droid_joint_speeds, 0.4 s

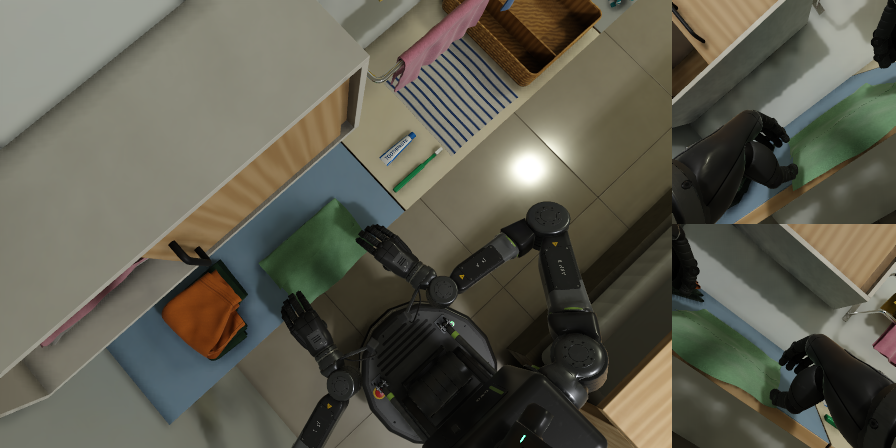R joints 61 44 -81 129 -19 -75 84, 513 -92 48, 64 10 -76, 75 11 65, 39, tips 15 20 124, 21 74 125, 4 74 125, -13 75 122, -28 77 110. L joints 44 47 -62 130 -19 -67 73, 516 129 47, 65 -8 -76, -75 10 -65, 36, tips 15 -22 125, 21 -72 125, 4 -72 125, -13 -73 121, -28 -75 110. Torso joints 186. Base. Camera 507 26 1179, 9 -8 -99, -67 -74 0

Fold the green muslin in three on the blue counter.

[-0.13, 0.02, -0.06, 0.05, -0.16, -0.04, 0.03, 0.54, 0.000, 0.000, 0.000, 0.000, 0.003, 0.000, 0.000, 0.005, 0.000, 0.000, 0.003, 0.000, 0.000, 0.003, 0.000, -0.15, 0.02, -0.04, 0.04, -0.17, 0.00, 0.07, 0.54, 0.000, 0.007, 0.000, 0.000, -0.007, 0.000, 0.000, -0.007, 0.000, 0.000, -0.009, 0.000, 0.000, -0.009, 0.000, 0.000, 0.000, 0.000, 0.000]
